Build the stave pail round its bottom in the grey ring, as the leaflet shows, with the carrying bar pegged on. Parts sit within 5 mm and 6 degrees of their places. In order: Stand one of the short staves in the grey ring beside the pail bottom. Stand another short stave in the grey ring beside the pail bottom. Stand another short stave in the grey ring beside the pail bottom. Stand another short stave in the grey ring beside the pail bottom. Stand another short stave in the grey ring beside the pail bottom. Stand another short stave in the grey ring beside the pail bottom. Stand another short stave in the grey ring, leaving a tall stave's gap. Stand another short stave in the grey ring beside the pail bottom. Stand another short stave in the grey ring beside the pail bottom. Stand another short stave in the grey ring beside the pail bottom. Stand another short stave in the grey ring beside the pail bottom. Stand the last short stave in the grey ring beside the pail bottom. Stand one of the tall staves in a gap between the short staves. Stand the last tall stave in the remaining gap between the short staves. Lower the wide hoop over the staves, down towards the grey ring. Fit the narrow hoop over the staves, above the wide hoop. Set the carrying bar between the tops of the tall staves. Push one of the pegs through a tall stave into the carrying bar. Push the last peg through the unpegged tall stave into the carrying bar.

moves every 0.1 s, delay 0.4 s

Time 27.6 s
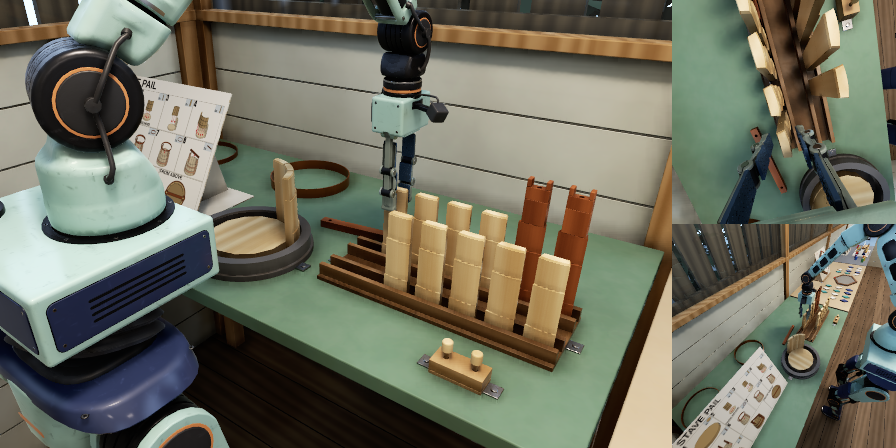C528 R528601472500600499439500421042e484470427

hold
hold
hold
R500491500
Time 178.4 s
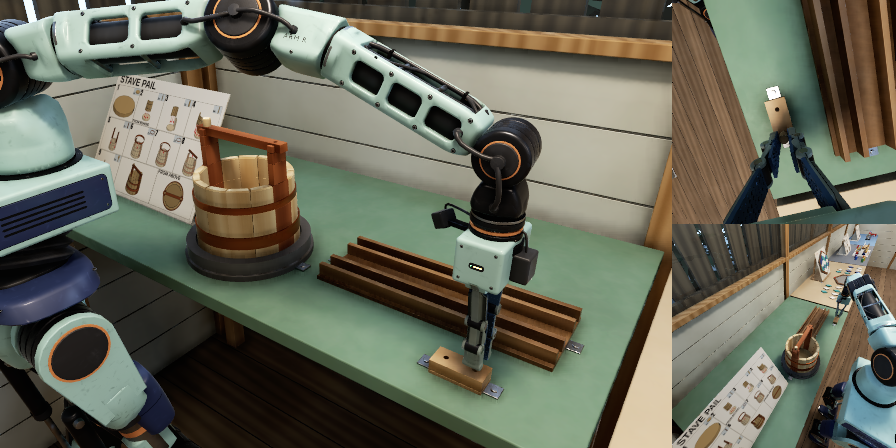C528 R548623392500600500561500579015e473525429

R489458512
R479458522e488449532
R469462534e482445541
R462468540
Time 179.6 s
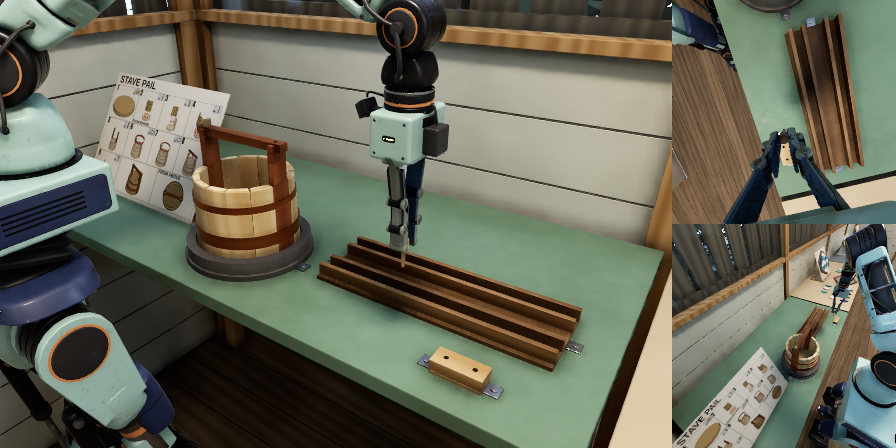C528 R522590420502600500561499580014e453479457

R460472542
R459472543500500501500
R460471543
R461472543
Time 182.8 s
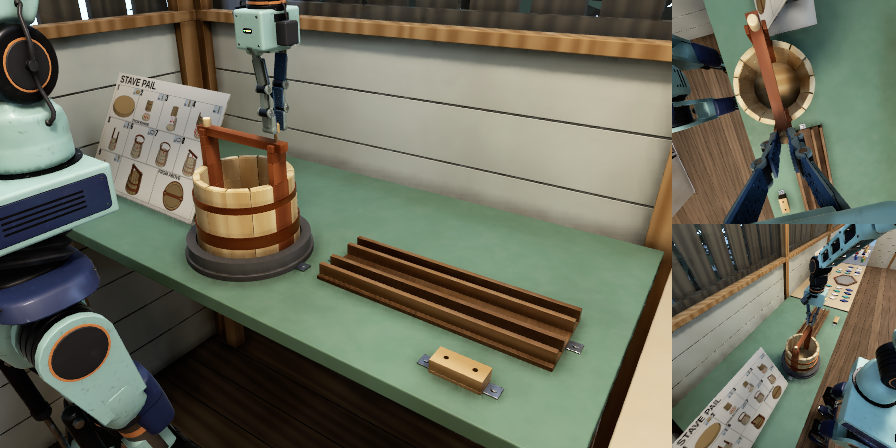C528 R474568479501600501559498581014e401450464

R500509500
R500509500
R500506500
hold
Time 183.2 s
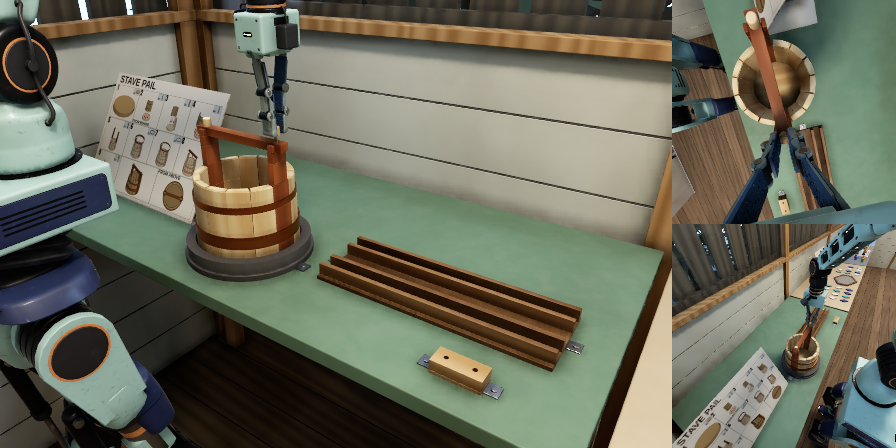C528 R474569479501600501559498581014e402450464

hold
R500502500500500501522
hold
hold
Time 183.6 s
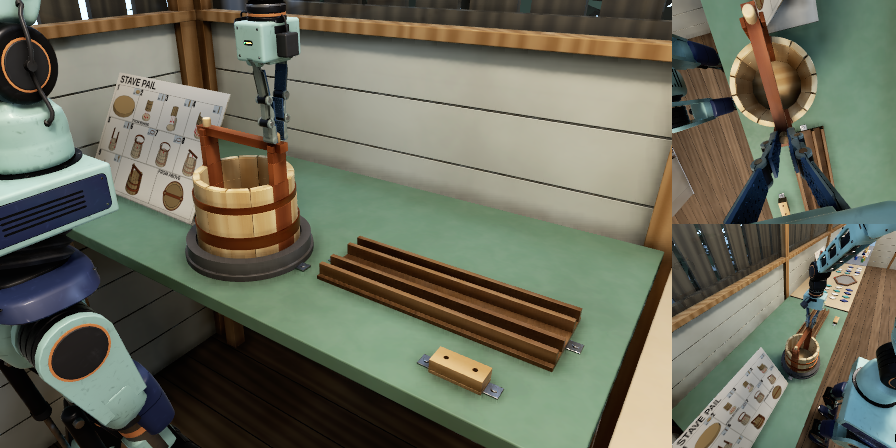C528 R474572479501600501559498581014e403451466

hold
hold
hold
R500493500
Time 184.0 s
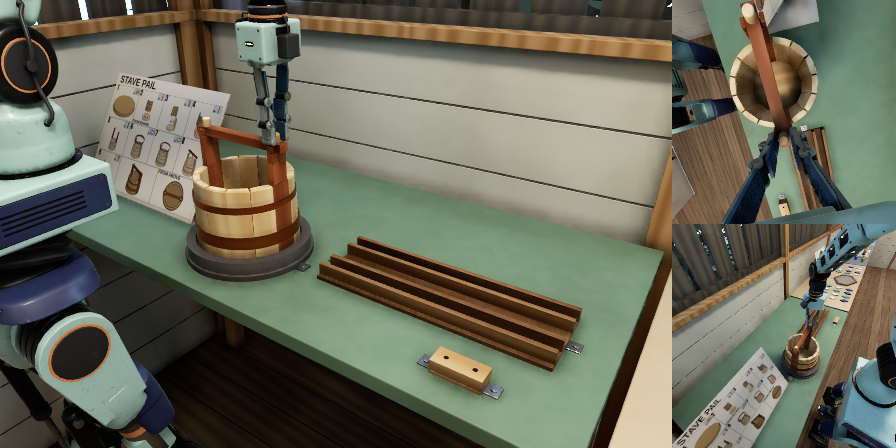C528 R474573479500600501559499581027e403452467

R500482500499500500500
R502473499
R506469498
R516473493
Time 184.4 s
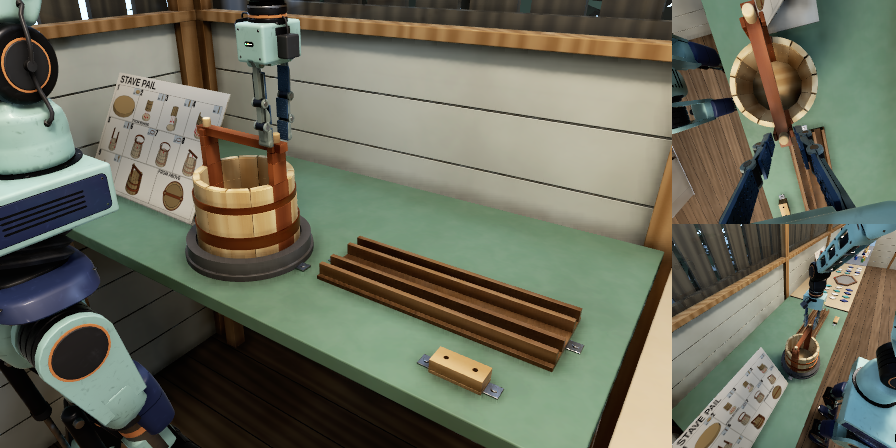C528 R474572479500600501559499581036e403452467

R528482487
R534491484499501501500
R530495486
R520498491500500500500
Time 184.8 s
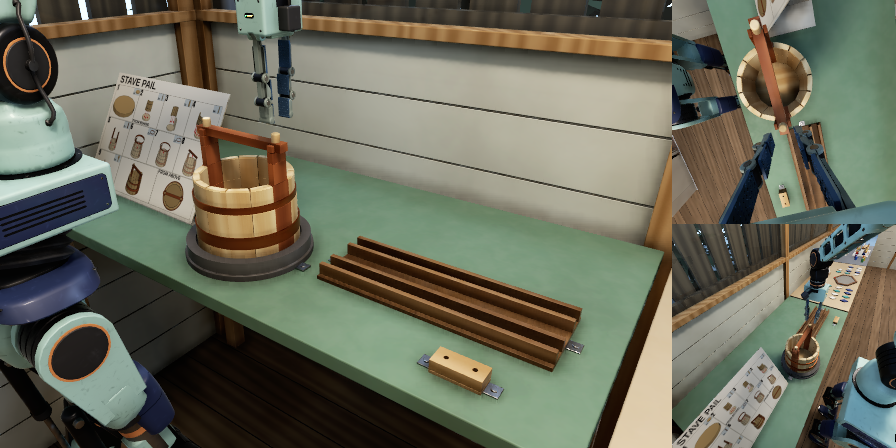C528 R476560478501600501559499581036e400450462

R509499495
hold
hold
hold
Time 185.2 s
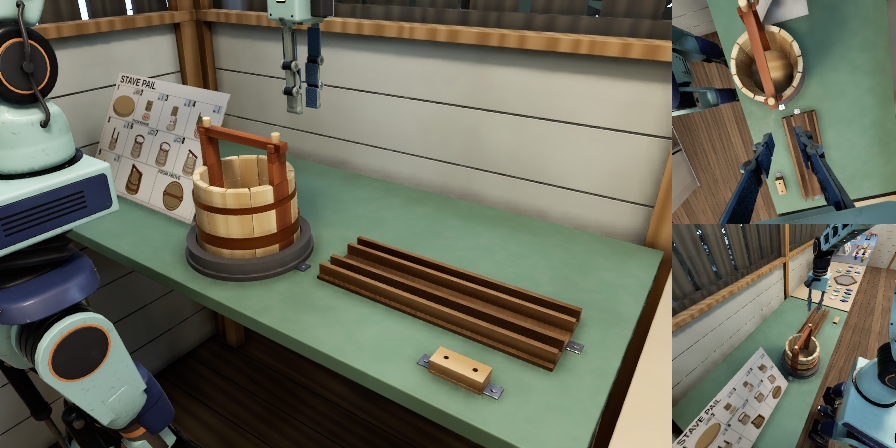C528 R488556472499600500560500580036e407452466

hold
hold
hold
hold
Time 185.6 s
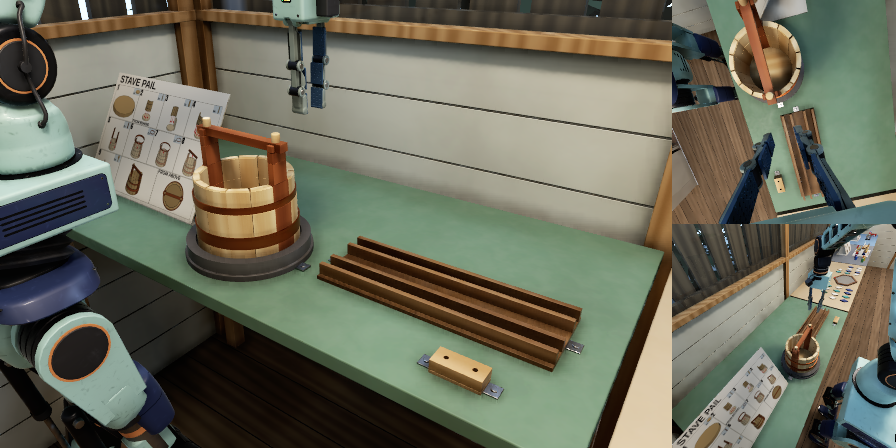C528 R490556471500600500559500580036e409453467

hold
hold
hold
hold
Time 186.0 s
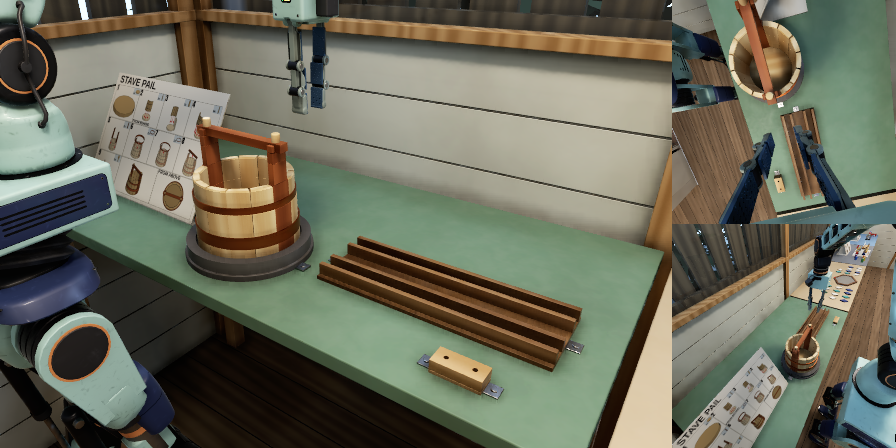C528 R490556471500600500559500580036e409453467

hold
hold
hold
hold
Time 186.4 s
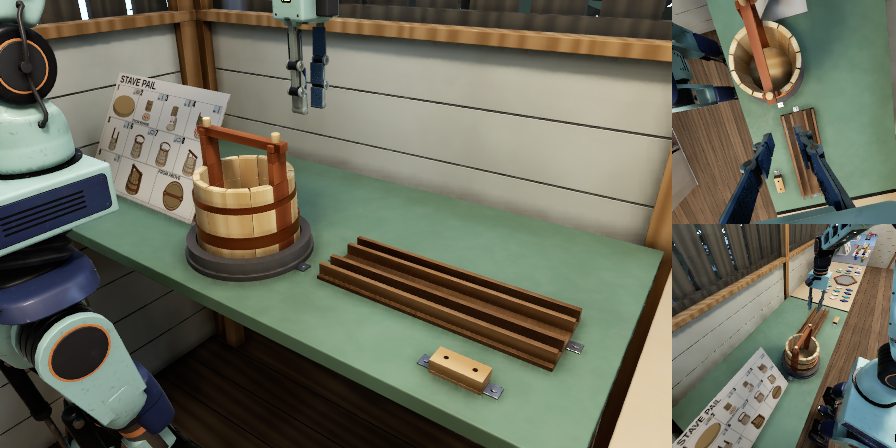C528 R490556471500600500559500581036e409453467

done
